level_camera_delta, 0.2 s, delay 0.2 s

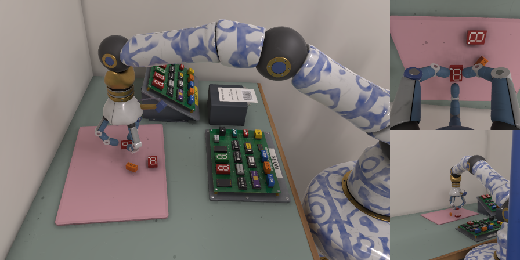R -146 549 607, 0 100 0, -38 0 -93, 29, tips 0 -19 134, 19 13 133, -23 13 133. Base. Camera 594, 4 63 78, 100 -6 0

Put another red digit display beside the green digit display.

R561463506499504500485t500503499i497497498m500500500 B500500500
